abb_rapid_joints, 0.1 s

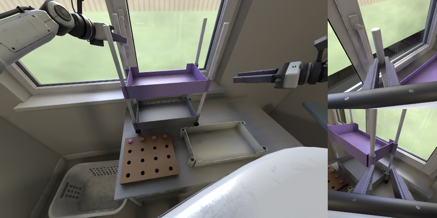R joints 100 124 -89 112 -51 48 134, 400 -512 1144, 85 31 -42, 34 -94 0, 44. L joints 102 -2 -91 30 121 -34 -25, 775 -110 1250, 64 -68 -36, -73 -68 0, 15. Torso joints 400. Base. Head -25 44. Camera 144 -35 1373, 65 -31 -69, -42 -91 0
T_ROB_R: MoveAbsJ [100.4,123.9,-89.2,111.6,-50.7,47.8,134.5], vmax, fine, tool0;
T_ROB_R: g_MoveTo 44.4;
T_ROB_L: MoveAbsJ [102.2,-2.2,-90.8,30.4,120.8,-33.8,-25.2], vmax, fine, tool0;
T_ROB_L: g_MoveTo 15.4;
Set_torso [400.0];
Set_base [0.0,0.0,0.0];
Set_head [-25.1,43.9];

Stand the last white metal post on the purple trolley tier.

T_ROB_R: MoveAbsJ [100.5,124.0,-89.3,111.7,-50.7,47.7,134.5], vmax, fine, tool0;
T_ROB_L: MoveAbsJ [100.9,-1.1,-91.3,32.7,120.0,-32.1,-24.5], vmax, fine, tool0;
T_ROB_L: g_MoveTo 0.5;
